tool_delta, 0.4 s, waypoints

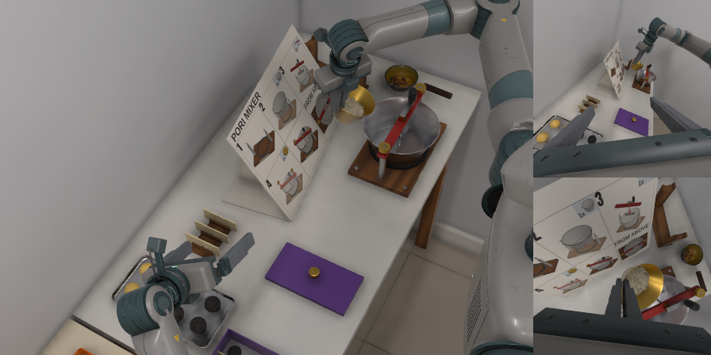R 107 1245 1175, -5 98 19, 88 -5 48, 5. L -156 1115 700, 35 52 78, 91 -39 -14, 128. Base. Camera 1448, -4 79 61, 100 5 0

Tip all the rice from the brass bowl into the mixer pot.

R497511492529515506495 L500501500500500500500 B500500500
